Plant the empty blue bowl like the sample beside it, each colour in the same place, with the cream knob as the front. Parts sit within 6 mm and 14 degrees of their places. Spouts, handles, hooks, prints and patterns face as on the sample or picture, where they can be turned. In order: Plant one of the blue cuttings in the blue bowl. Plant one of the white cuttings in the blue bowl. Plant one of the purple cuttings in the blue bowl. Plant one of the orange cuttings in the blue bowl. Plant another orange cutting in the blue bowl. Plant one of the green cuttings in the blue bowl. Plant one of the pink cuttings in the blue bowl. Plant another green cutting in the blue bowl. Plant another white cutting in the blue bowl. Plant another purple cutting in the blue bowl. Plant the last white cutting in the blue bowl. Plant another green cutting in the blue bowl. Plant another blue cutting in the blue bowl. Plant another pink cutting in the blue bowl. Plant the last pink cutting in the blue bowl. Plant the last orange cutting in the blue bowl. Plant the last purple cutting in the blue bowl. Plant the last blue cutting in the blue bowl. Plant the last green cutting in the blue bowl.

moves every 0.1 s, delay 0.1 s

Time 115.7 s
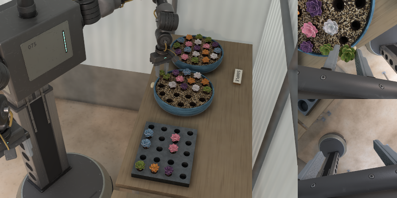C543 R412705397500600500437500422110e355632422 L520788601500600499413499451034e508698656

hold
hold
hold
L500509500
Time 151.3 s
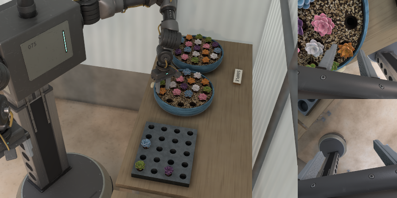C543 R412705397500600500437500422110e355632422 L521796580500600499417500445046e523698634

L503486444501500500506
L503493439
L502496437
L502497438
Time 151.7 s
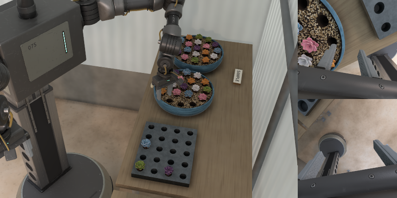C543 R412705397500600500437500422110e355632422 L522793557500600501417500444052e531696612

L503498439499500500500
L503499439e505498441
L503501438e501498439
L503501438
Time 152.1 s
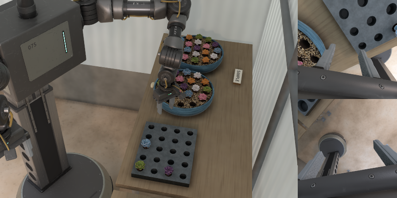C543 R412705397500600500437500422110e355632422 L523793537500600500417500444052e533695589

L502502438
L502502439
L503504439
L503505439
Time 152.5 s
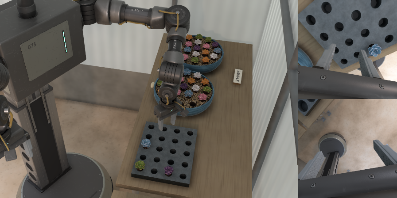C543 R412705397500600500437500422110e355632422 L524794511500600500417500444052e530697567

L503505438
L503506438e475507440
L503508440e470508441
L503510444
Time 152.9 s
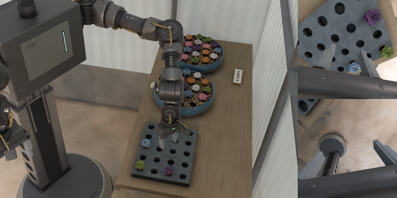C543 R412705397500600500437500422110e355632422 L525797490500600500417500444052e521700545

L502510449
L502510462
L502507476
L502504489
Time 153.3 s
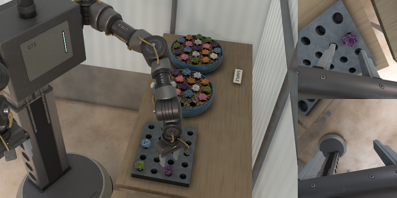C543 R412705396500600500437500422110e355632422 L525800474500600500417500444052e508706528

hold
hold
hold
hold
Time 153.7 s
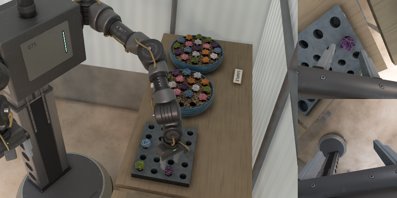C543 R412705397500600500437500422110e355632422 L526801474500600500417500444052e507706527

L500508501
L500517501
L500526501
L501527500500500500497
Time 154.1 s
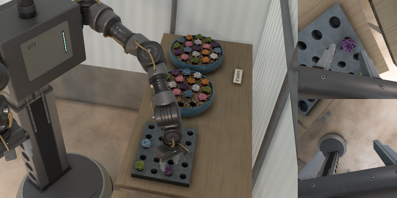C543 R412705397500600500437500422110e355632422 L526806474500600500417500445052e505710526

L500523500500500500496
L500516500
L500508500
L500503500500500500497
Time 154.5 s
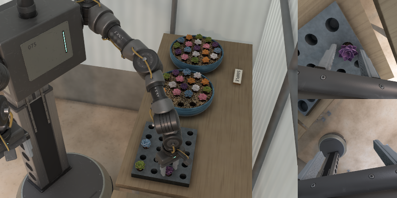C543 R412705397500600500437500422110e355632422 L526813474500600500417500444045e502716524

hold
L500499500500500500497
hold
L500500500500500500497
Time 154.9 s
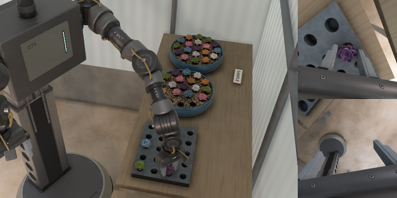C543 R412705397500600500437500422110e355632422 L526813474500600500417500444041e502716524

hold
hold
L500500501500500500497
hold
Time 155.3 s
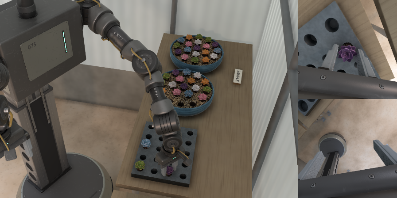C543 R412705397500600500437500422110e355632422 L526813474500600500417500445038e502716524

hold
L500500500500500500497
hold
L500495500
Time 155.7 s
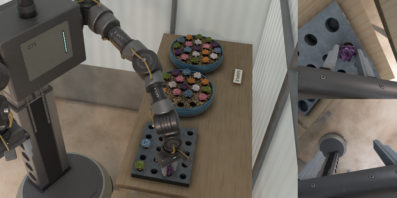C543 R412705397500600500437500422110e355632422 L526813474500600500417500445036e502716524

L500487500
L501473504
L503459511500500500497e526464520
L508452523500501500496e534458533
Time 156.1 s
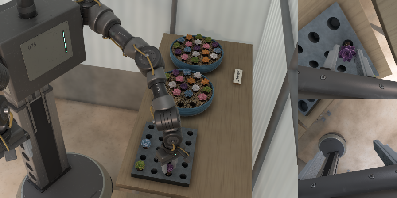C543 R412705396500600500437500422110e355632422 L526804475500600500417500445035e507709528

L513456538500504500508e539461544
L516467550500508501500e539469553
L518476557500511501508e535474558
L519483560500513501500e529478558
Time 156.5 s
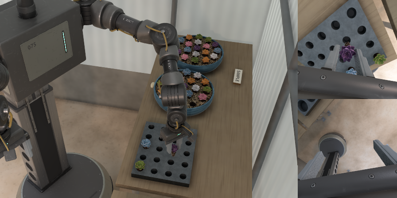C543 R412705397500600500437500422110e355632422 L532790491500600499412500452034e522696547

L519487561501513501500
L520490561501513500500
L519493560500513500500
L520496561500513500500
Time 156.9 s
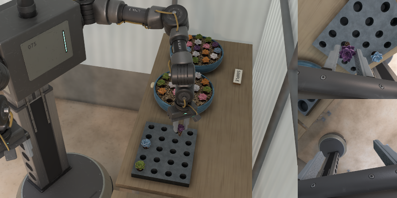C543 R412705397500600500437500422110e355632422 L540786517500600499405500470033e530690568

L520497562500513500500e508491554
L520499561501513500500
L520500561501513500500
L520500560500513500500
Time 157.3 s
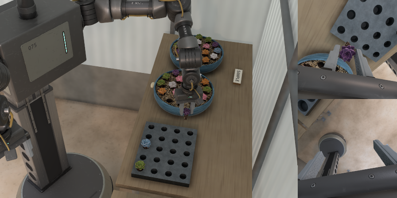C543 R412705397500600500437500422110e355632422 L548786540500600500401500487033e533687589

L520502561500513500500
L519503560500513500500
L518504557500513500500
L515504546500512500500
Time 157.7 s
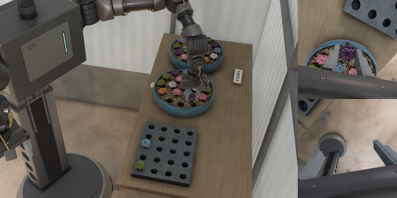C543 R412705397500600500437500422110e355632422 L554787560500600499400500502033e531688608

L510503533501509500500
L506501518501506500500
hold
L501500501
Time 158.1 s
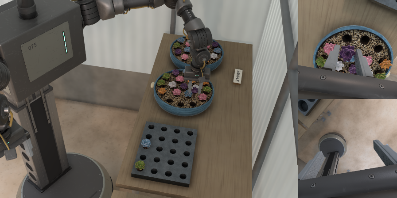C543 R412705397500600500437500422110e355632422 L557788569500600500401500511033e530689615

L500500500
hold
L500502500
L500510500
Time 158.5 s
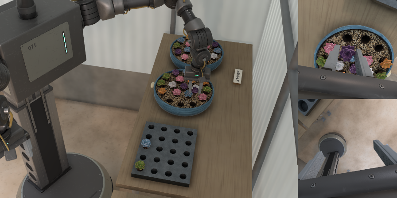C543 R412705397500600500437500422110e355632422 L557788569500600500401500511033e530689615

L500519500
L499529500
Re500500499 L500533500e502526497
L500531500
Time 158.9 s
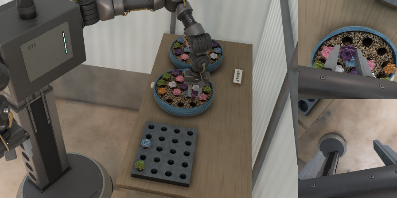C543 R412705397500600500437500422110e355632422 L557797569499600500401499511033e531695613

L500526501
L500517500
L499511500
L500505499
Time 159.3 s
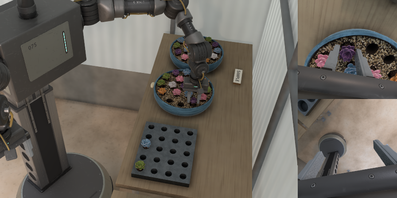C543 R412705397500600500437500422110e355632422 L557805569499600500401499511033e531700612

L500502500
hold
hold
hold
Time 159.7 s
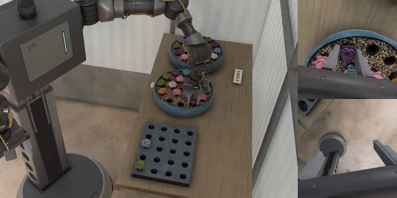C543 R412705397500600500437500422110e355632422 L557805569500600500401500511033e531701611

L500501500500500500512
hold
hold
L500500500
L500498500
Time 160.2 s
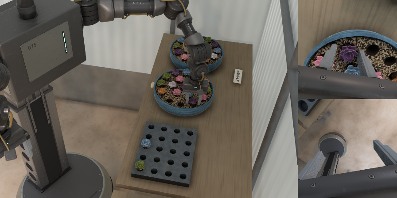C543 R412705397500600500437500422110e355632422 L557806569500600500401500511045e531701611

L500491500
L498482498
L489473489
L478470477500499500500
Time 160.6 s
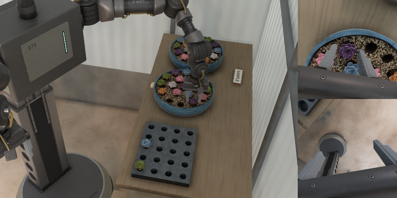C543 R412705397500600500437500422110e355632422 L556800568500600500401500511045e531698613

L468476464500496500500
L461486457500492500506e504493475
L457494453500488500500
L456498452500484500500
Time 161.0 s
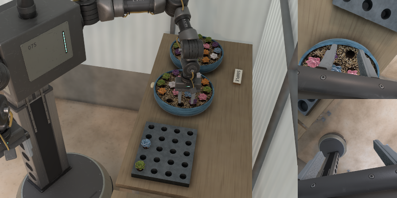C543 R412705397500600500437500422110e355632422 L543793553500600500400500502051e532695605

L456500453500483501500
L456501453500482501500
L457503453500482501500e501506450
L457505452500482500500e497505448
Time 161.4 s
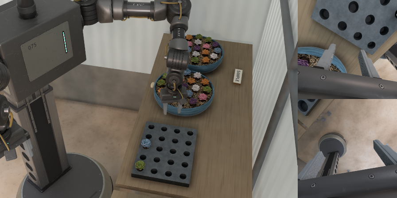C543 R412705397500600500437500422110e355632422 L524794533500600500403500476051e533697589

L457507453500482500500
L457509454500482500500
L460511457500482500500
L464513461499483500500
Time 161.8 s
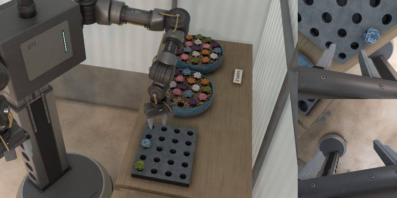C543 R412705397500600500437500422110e355632421 L508798516500600500411501454051e530702568

L473512471499486500500
L483510482499491500500
L493505492500495500500
L497502497
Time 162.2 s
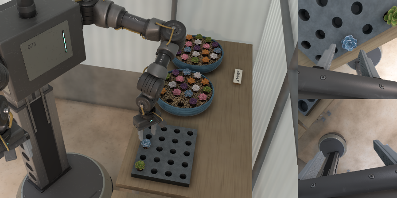C543 R412705397500600500437500422110e355632421 L502801509500600500417500445051e526706558

hold
hold
hold
L500508500
L500516500e499508499
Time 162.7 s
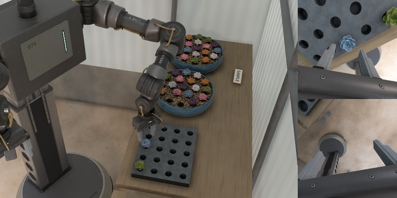C543 R412705397500600500437500422110e355632421 L502802509500600500417500444051e526707558

L500525501e498514499
L500526500500500500497e497515498
L500523500
L500516500
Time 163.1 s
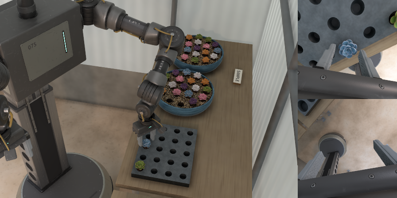C543 R412705397500600500437500422110e355632422 L502812509500600500417500444048e525713557

L500508500499500500497
hold
hold
L500500500500500500497
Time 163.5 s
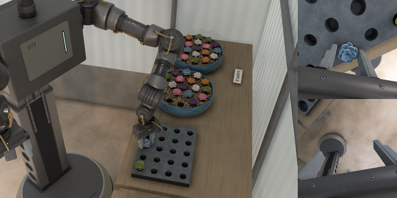C543 R412705397500600500437500422110e355632421 L502813509500600499417500444043e525714557

hold
L500500500500500500497
hold
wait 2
L500492500500500500497
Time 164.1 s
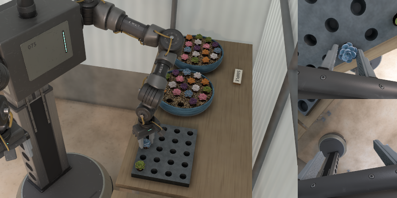C543 R412705397500600500437500422110e355632421 L502813509500600499417500444039e525714557

L501482501500500500496
L502465504
L504454511
L509451523500503500500e512464525
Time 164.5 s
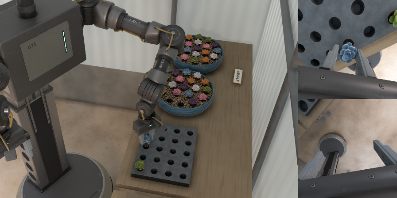C543 R412705397500600500437500422110e355632421 L503802510500600499417499445037e527707560

Re501500500 L515458537501506500500e514465538
L519469548501510500497e514471548
L522477553500512500496e510471554
L523484556500513500508e507476558
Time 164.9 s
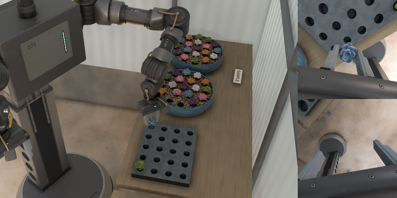C543 R412705397500600500437500422110e355632421 L511788529500600499410500456035e532695577

L523489557500513500500e503483560
L523494557501513501508e500493562
L523497557501513500500e497496564
L523500558500513500500
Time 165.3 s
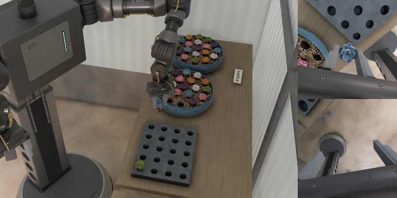C543 R412705397500600500437500422110e355632422 L518786548500600500405500470035e533691601

L523501557500513500508
L522504554500513500500
L520504548501513500500
L515504536501510499500
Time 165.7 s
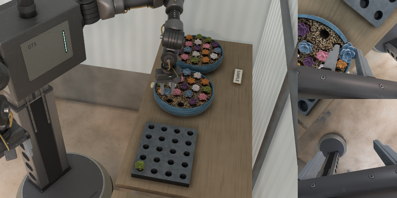C543 R412705397500600500437500422110e355632421 L527787568499600499401499487034e528692623

L510503523500507499500
L504502511500504500500
hold
L500500500
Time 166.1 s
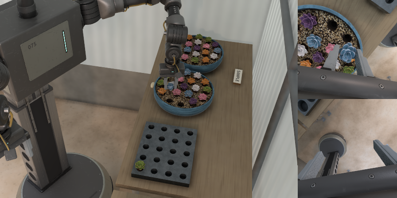C543 R412705397500600500437500422110e355632421 L529788574499600500400499493034e525693629

hold
hold
L500509500
L500520500e503505495
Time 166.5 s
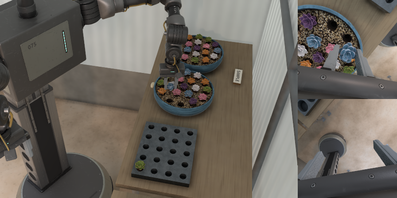C543 R412705397500600500437500422110e355632421 L529788574499600500400499493034e526693629

L500530500
L500533499500500499500
L500531499
L500526500
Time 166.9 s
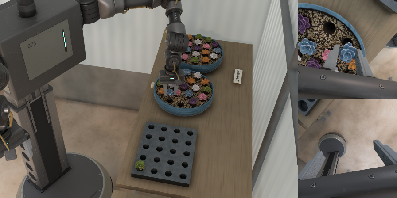C543 R412705397500600500437500422110e354631421 L529800574500600500400500493034e527698625

L500518500
L500511500
L500505500
hold
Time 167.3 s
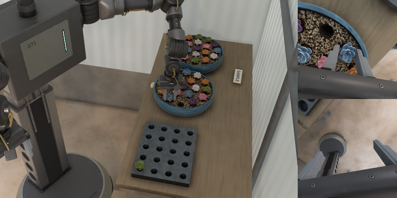C543 R412705397500600500437500422110e354631421 L529805574500600500400500493034e527701624

hold
L499500500500500500511
hold
L500500500
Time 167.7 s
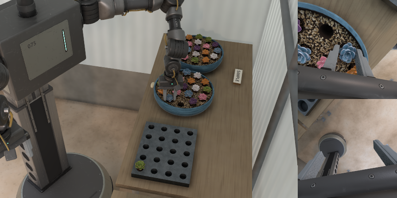C543 R412705397500600500437500422110e354631421 L529805574500600500400500493045e527701624

hold
L500498500
L500492500
L499484498
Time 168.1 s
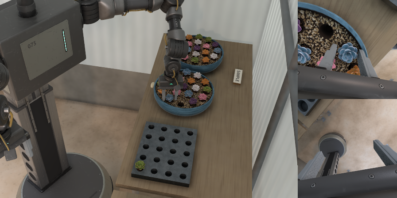C543 R412705397500600500437500422110e354631421 L529805574500600500400500493045e527701624

L495475487
L491471473
L486476457500498500500
L482486448500495501506e514493449
